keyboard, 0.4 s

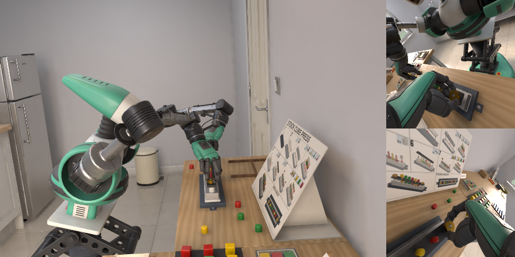R 37 447 1246, 1 100 -1, 51 -1 -86, 18, tips 6 29 123, 24 58 125, 12 66 126, -10 43 56, -22 42 51. L 39 447 1499, 0 100 -1, 64 1 77, 18, tips 20 -31 124, 26 -66 126, 5 -61 125, -11 -43 56, -22 -42 51. Base. Camera 544, -1 21 98, 100 7 0

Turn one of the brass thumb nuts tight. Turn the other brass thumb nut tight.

R> d1 r3 z3 thumb -14 -36 15 index 3 16 6 middle 2 22 10 L> r3 z4 thumb 5 36 16 index 4 -23 8 middle 0 -15 7
